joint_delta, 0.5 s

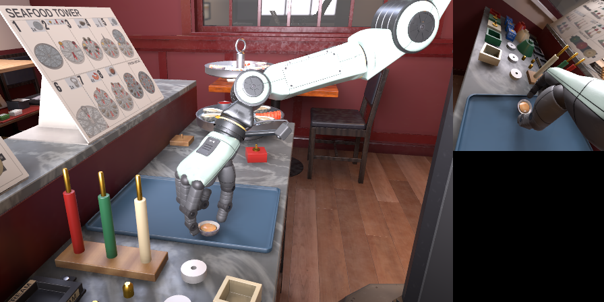R joints 17 22 54 27 -45 -44, 692 -99 34, 3 1 -100, 97 23 3, 29, tips 20 23 149, 20 90 150, 8 53 89, -13 48 79. Torso joints 842. Base. Camera 959 430 404, -47 -81 -36, -86 50 0

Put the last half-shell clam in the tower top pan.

R500507474509517488494t500505499i500496500m500500500r500500500 B500500500
